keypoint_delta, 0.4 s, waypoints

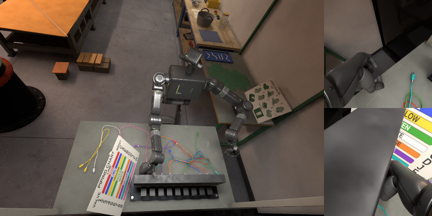R 63 1163 197, 24 91 -33, -97 24 -3, 1, tips 17 35 106, 20 57 108, 7 45 62, -10 43 56, -22 42 51. L 705 1093 353, -18 94 -30, -97 -12 21, 14, tips 17 -27 106, 17 -68 108, 6 -43 74, -10 -40 66, -22 -39 60. Base. Camera 2057, 12 81 57, 99 -15 0

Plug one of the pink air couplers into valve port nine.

R505497493496500500504498500t505514493i502485489m500500500r500499500l501500500 L500499501t500500500i500500500m500500500r500500500l500500500 B500500500
